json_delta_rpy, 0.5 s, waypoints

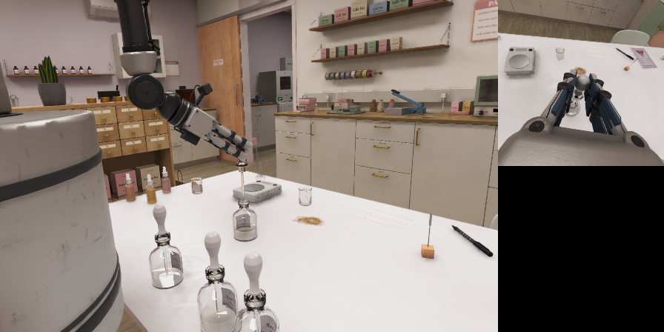R 465 -317 241, 35 -74 -57, -90 -43 0, 23. Camera -322 -335 383, 97 0 -23, -2 -100 -5

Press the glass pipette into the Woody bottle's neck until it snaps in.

{"arm": {"position": {"x": -0.7, "y": -0.1, "z": -37.2}, "rotation": {"roll": -0.5, "pitch": 0.0, "yaw": 0.0}, "grip": 0.13}}
